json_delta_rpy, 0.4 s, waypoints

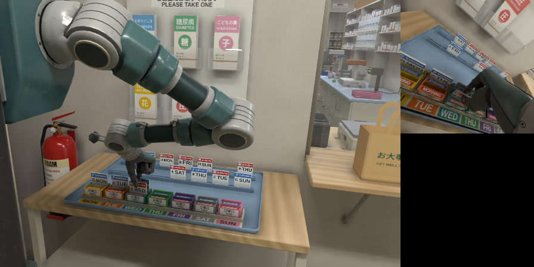R 388 -94 87, 5 1 -100, 99 -16 5, 0, tips 15 36 124, 16 55 126, 7 45 62, -10 43 56, -22 42 51. Base. Camera -476 -450 527, 94 17 -28, 19 -98 3

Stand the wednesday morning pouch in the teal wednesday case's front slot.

{"arm": {"position": {"x": 5.2, "y": -0.1, "z": 30.6}, "grip": 0.04, "thumb": {"thumb_x": 0.2, "thumb_y": -3.1, "thumb_z": 0.0}, "index": {"index_x": -0.9, "index_y": 4.8, "index_z": -0.1}, "middle": {"middle_x": 0.0, "middle_y": -3.0, "middle_z": 4.0}, "ring": {"ring_x": 0.0, "ring_y": -1.0, "ring_z": 2.0}, "little": {"little_x": 0.0, "little_y": 0.0, "little_z": 3.0}}, "base": {"forward": -0.1, "left": -0.1, "turn_left": 0.0}}
